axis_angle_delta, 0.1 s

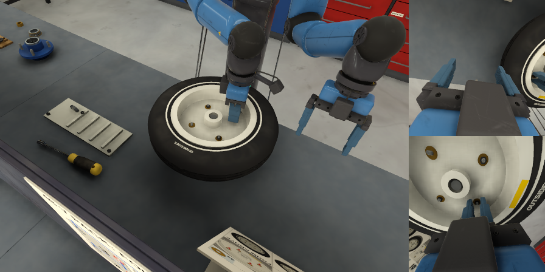R 398 195 116, 0 0 -100, -96 -30 0, 18. L 415 421 183, 25 0 -97, 0 -100 0, 94. Base. Camera 881 382 638, -55 -32 -77, -53 85 3

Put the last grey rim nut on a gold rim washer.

right position: 0.2 -0.7 2.2; rotation: -0.01 0.01 1.00 1.0
left position: 0.0 0.0 0.0; gripper: 9.4
base: 0.0 0.0 0.0
